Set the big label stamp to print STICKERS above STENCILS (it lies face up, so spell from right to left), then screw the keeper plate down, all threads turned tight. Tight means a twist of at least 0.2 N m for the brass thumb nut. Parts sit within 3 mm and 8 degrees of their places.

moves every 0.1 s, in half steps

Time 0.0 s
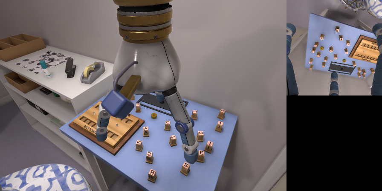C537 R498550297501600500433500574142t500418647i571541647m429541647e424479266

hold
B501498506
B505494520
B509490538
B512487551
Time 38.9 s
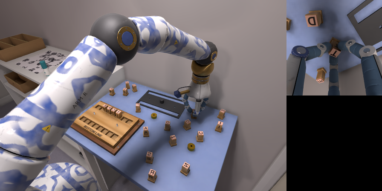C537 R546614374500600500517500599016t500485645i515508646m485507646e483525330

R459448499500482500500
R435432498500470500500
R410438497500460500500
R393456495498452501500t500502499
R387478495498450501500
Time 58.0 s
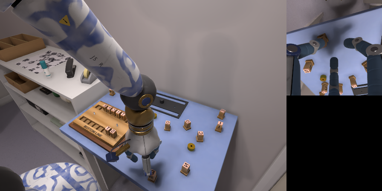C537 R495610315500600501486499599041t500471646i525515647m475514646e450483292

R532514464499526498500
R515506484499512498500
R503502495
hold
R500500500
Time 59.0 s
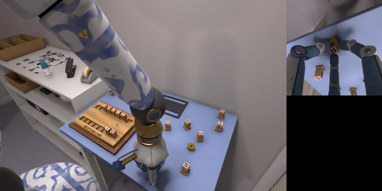C537 R498615312500600500494500600019t500483647i516509647m484510646e455485297

R500520500t500504498i494496497m505497498
R500512500t500505498i493496497m506495497
R500506500t500506498m506496497
hold
Ri498499499
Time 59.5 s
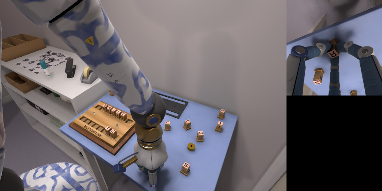C537 R498618312500600500494500600015t500484646i511506645m486510646e457486299

Rm504495498
hold
R500498500
R500494500
R500488500t500502499i500501500m502496499
R497476505
R490464516i500499500
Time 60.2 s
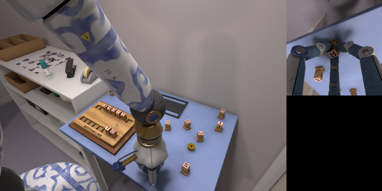C537 R498615313500600500494500600016t500483646i511507645m485509646e455485297

R474444541500502500500
R457430564500504500500
R443442584500504500500t500503499i499499499m503497498
R437464595501506502500t500505499i497499499m504496498
R430484603501506502500t500505498m505496497
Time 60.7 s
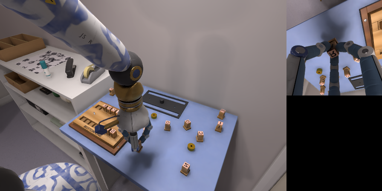C537 R486601331501600500498500600015t500483646i511506645m485509646e444481291

R430496603501504502500i497499499
R432500602501504502500
R430500603501506502500e476516555
R429500601501506502500
R430502603501506502500
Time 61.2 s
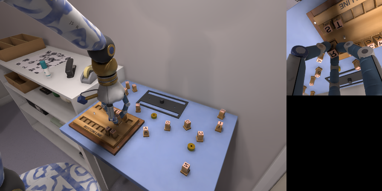C537 R467600358500600500503500600015t500484646i511506645m485509646e438485304

R432502602
R431502600503504500500
R434502597503506500500
R438502591501506502500
R454502569
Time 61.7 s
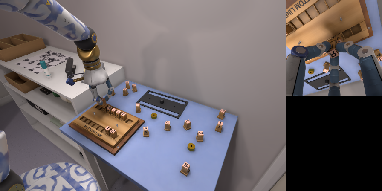C537 R449600385500600499508501600015t500484646i511506645m485509646e432493320

R470504545503502500500
R484516522i498499499m503496498
R495528507t500503499i499499500m503496499
R501530502
R503524500500500500500
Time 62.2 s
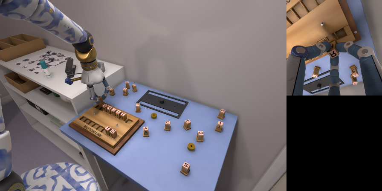C537 R445605391500600500509500600015t500483646i511507645m485509646e430497325

R502514499i499499499
hold
hold
hold
R500508497
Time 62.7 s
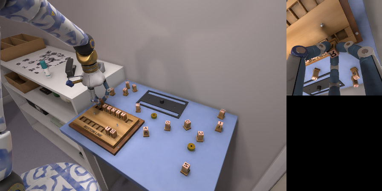C537 R445607391500600500509500600015t500483646i511506645m485509646e430498326

R503516495502498499500
R502518496
R502516499
R500516500
R500516500
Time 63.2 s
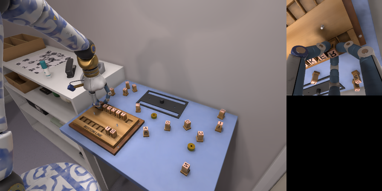C537 R445611391501600501508499600015t500483646i511506645m485509646e430499328

R500510500
R500504500
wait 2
Rt500502499m502498499
R500498500t500501500i500500501m501500500
Rt500499500i501501500m499500500
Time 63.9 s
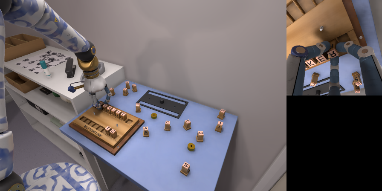C537 R445613391501600501508499600016t500483647i511506645m485510647e430500328

Rt500498500i502501500m498501500
Rt500497500i502501500m498501500
Rt500497500i503502500m497501500
R502496499t500492500i509505501m493504500
R502492499t500491500i511506501m493504500
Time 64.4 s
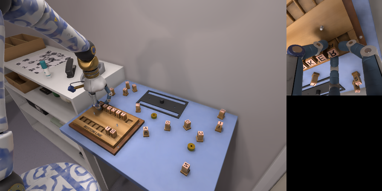C537 R445612391501600501508499600029t500476647i517510645m479512647e430500328

R500482500i509505501m494503500
R500472503
R509470511500496500500i503502501
R523478523501490502500
R541488547503482500500e515520524
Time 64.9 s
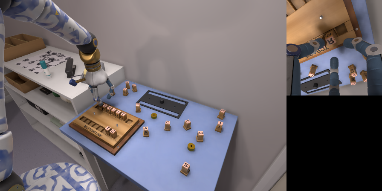C537 R449606394500600501503499600041t500471647i525514647m475515647e432499327

R556496565504476499500
R570502577506472498500
R577502582506468498500
R578506586507466496500
R575514586507468496500
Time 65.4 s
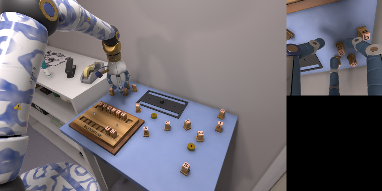C537 R468607416502600506474495597042t500471647i525514647m475515647e442512339

R572520580506470495500
R565522571506472495500
R546518553506480498500
R529512533506488498500
R514506517
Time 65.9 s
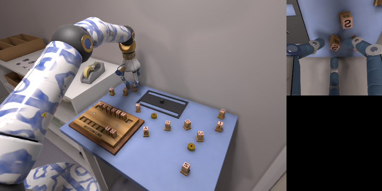C537 R481611430503599510457492590042t500471647i525514647m475515647e453532349

R504502505502498499500
hold
hold
R501508502t500503500i497498500m502498500
R501516502t500509500i492496500m507496500
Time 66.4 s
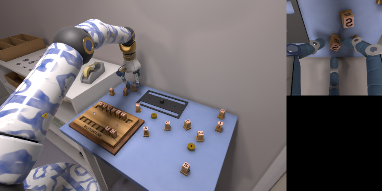C537 R482613431503599510456493590039t500473647i524514647m476514647e454533349

R501522502t500512500i489494500m510494500
R501522502t500512500i489494500m511494500
R501520502t500503499i496497498m504498498
R501512502t500505497i492495496m507496496
R500506500m507497496
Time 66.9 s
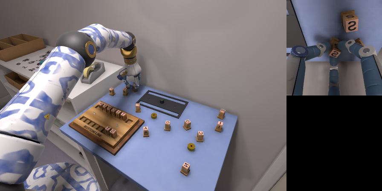C537 R482617431503599510456492590017t500484646i515507646m484508646e454536350

Rt500504499
Rm507497498
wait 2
R500500500i493498497
R500494500
R500488500m508498497
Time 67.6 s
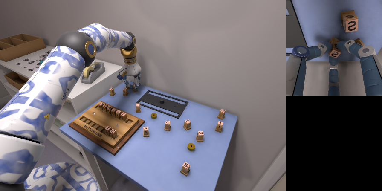C537 R482617431503599510456492590015t500486645i514507646m484507646e454536350

R496476498500506500500
R492464494500516503500
R480444483498536504500
R468430472497558505500
R456440461497576505500
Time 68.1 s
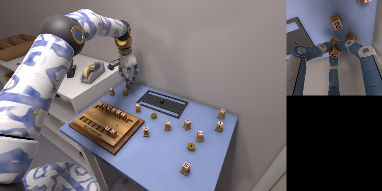C537 R476603427503600508489492599015t500486645i514507646m485507646e450526347

R449462457494590505500
R447482454494596505500e442456482
R447496454495596504500m508499497e440464483
R447498454494596502500e445470482
R448498455494596502500e447476482
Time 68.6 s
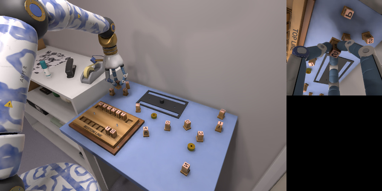C537 R463600415503600502564497577015t500486645i514507646m485508646e435514341

R448500455494596500500
R448500455495594497500
R446498457495596497500
R448498455495594497500
R449500457496594495500i493499497
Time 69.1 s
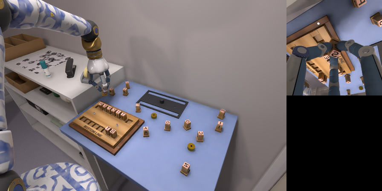C537 R449600403503600495600497498015t500486645i514507646m485508646e421508335

R450504458495588494500
R461516468495570494500
R473528478496552495500
R487530488497528497500
R495524494499510498500i492499497
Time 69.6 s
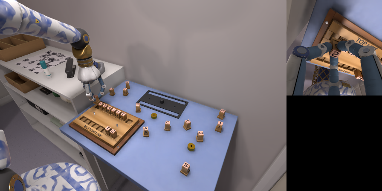C537 R439605395503599490582492444015t500486645i515507646m485508646e411508333

R499514498m508498496
hold
hold
Rm508498497
R502500499
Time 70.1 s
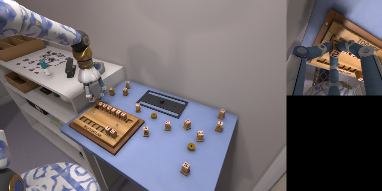C537 R439607395503599490582492443015t500486645i514507646m485508646e411509333

R504506499503502500500
R506514498506504500500
R505516496
R502516499
R500518500
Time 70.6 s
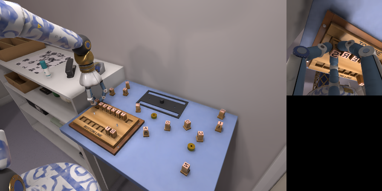C537 R440611395502600492581494441015t500486645i514507646m485508646e411509333

R500518500
hold
hold
R500500500
hold
Rt500501499i494499498m506499497
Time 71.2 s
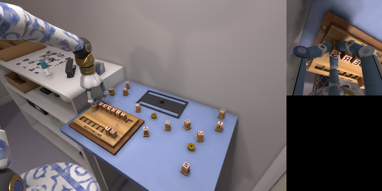C537 R440613395502600492581494441015t500487645i514508646m485508646e411510334

R500498500t500501500i498500499m502500499
Rt500499500i501500500m499500500
R500498500t500498500i501501500m499501500
Rt500497500i501501500m499501500
Rt500497500i502501500m498501500
